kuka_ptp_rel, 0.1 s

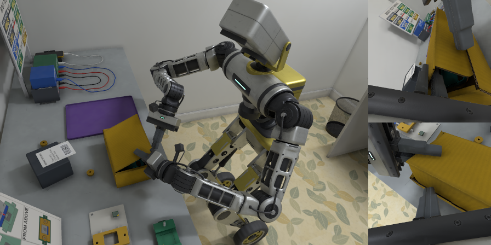R joints 65 25 -68 116 -133 79 40, 451 30 98, 48 43 -76, 67 -74 0, 0. L joints 27 29 -23 101 -91 50 -117, 520 60 111, 42 -89 -19, -37 2 -93, 7. Torso joints 285. Base. Camera 664 689 817, -33 -68 -66, -92 38 7

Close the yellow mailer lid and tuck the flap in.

R: PTP_REL {A1 1.35, A2 0.11, A3 1.23, A4 -0.03, A5 1.93, A6 1.03, A7 -0.40}
R: GRIP(0.1)
L: GRIP(0.0)
